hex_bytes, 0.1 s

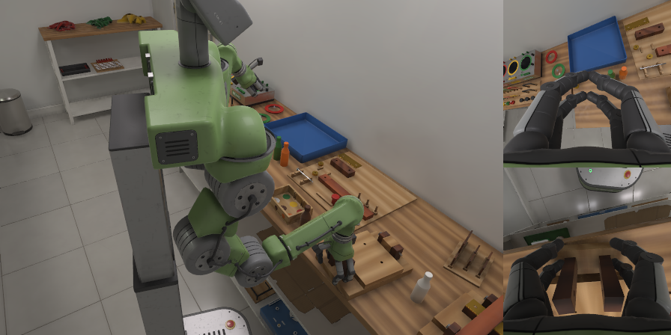R 292 913 715, 0 100 1, -37 -1 93, 68, tips 18 -42 147, 18 42 146, -18 46 146, -18 -46 146. L 49 602 1355, 49 71 51, 37 35 -86, 0, tips 18 9 145, 18 -4 146, -18 -7 146, -18 6 146. Base. Camera 961, 2 59 80, 100 -4 0

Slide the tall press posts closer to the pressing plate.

8058027FF8027FD810765800800800800800800800800800800800800800800800800800800FFF800800800800800800800800800800800800800800800
